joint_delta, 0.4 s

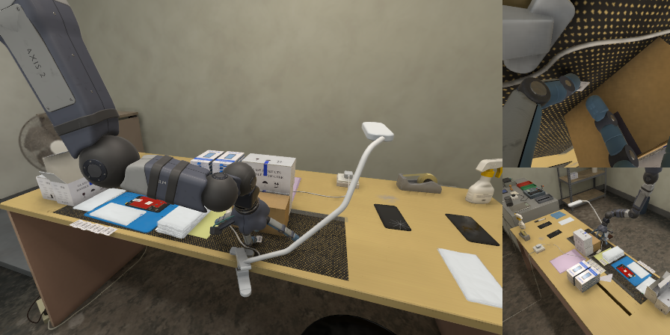R joints 75 9 75 -67 -58 -9, 268 -276 32, 50 1 -86, 86 -1 50, 14, tips 0 -19 150, 115 0 129, 0 10 146, -114 0 129. Torso joints 409. Base. Camera -276 -440 445, 89 29 -36, 31 -95 0

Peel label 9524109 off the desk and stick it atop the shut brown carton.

R499499501502500498491t500510496i500500500m500500500r500500500 B500500500
